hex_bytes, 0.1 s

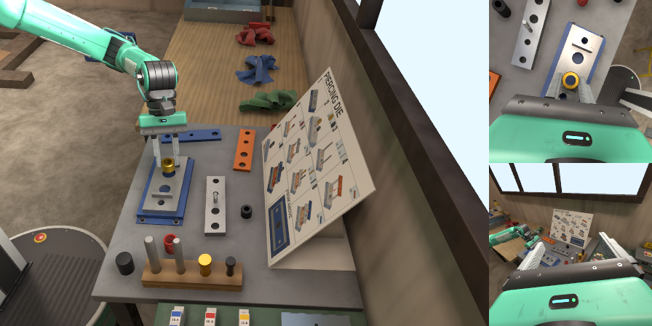R -311 259 238, 83 15 53, 55 -11 -83, 110. L -163 597 625, 9 89 -45, -98 0 -19, 33. Camera 671, 4 69 72, 100 -5 0

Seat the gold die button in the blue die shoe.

8008017FF8008008000007DF80682B800800800CA8
